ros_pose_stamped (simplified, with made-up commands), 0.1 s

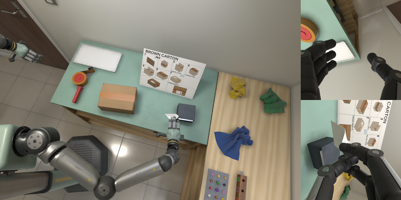R 171 -865 207, 89 -20 -41, 42 0 91, 0, tips 0 5 142, 23 -10 139, 0 14 149, -23 -13 138. L 681 18 237, 22 -27 -94, 73 68 -2, 59, tips 0 41 145, 23 -35 147, 0 -36 147, -23 -35 147. Base. Camera -60 -707 1224, 34 -2 -94, -7 -100 0
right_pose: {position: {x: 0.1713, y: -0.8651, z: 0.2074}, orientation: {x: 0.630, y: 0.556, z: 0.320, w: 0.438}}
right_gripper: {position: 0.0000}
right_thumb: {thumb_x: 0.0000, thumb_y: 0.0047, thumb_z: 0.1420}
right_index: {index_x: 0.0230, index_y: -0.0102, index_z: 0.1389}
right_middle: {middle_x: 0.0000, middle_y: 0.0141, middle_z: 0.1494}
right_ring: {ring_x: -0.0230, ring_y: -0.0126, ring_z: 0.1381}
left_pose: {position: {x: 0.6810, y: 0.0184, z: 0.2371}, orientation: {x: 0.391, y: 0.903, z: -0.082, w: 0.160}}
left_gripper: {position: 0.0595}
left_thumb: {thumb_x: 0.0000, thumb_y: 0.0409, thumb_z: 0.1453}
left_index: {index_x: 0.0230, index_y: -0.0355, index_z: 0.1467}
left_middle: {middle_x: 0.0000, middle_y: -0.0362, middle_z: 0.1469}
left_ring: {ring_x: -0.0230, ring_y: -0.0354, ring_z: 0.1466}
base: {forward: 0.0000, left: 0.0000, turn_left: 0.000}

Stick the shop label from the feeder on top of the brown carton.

right_pose: {position: {x: 0.1905, y: -0.8212, z: 0.2116}, orientation: {x: 0.593, y: 0.609, z: 0.346, w: 0.397}}
right_gripper: {position: 0.0005}
right_thumb: {thumb_x: 0.0000, thumb_y: 0.0191, thumb_z: 0.1332}
right_index: {index_x: 0.0230, index_y: -0.0104, index_z: 0.1389}
right_middle: {middle_x: 0.0000, middle_y: -0.0249, middle_z: 0.1264}
right_ring: {ring_x: -0.0230, ring_y: -0.0128, ring_z: 0.1380}
left_pose: {position: {x: 0.6237, y: 0.0371, z: 0.2279}, orientation: {x: 0.451, y: 0.884, z: -0.055, w: 0.114}}
left_gripper: {position: 0.0421}
left_thumb: {thumb_x: 0.0000, thumb_y: 0.0329, thumb_z: 0.1453}
left_index: {index_x: 0.0230, index_y: -0.0235, index_z: 0.1467}
left_middle: {middle_x: 0.0000, middle_y: -0.0243, middle_z: 0.1469}
left_ring: {ring_x: -0.0230, ring_y: -0.0234, ring_z: 0.1467}
